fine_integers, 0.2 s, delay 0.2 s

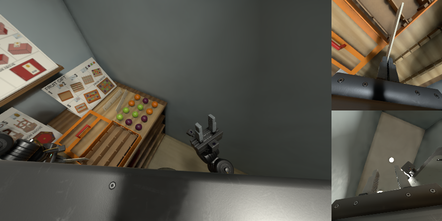R 285 -109 481, 18 30 94, -56 82 -15, 40. L 200 562 149, 2 4 -100, -99 -16 -2, 2. Base. Camera 120 4 787, 56 3 -83, 5 -100 0
28547,-10921,48146,-2409,2626,5696,4028,20011,56182,14916,-23563,20103,255,198,0,0,0

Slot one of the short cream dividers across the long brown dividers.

28588,-10904,48155,-2414,2630,5692,4028,22111,45060,14804,-18469,24732,503,0,-1,1,0
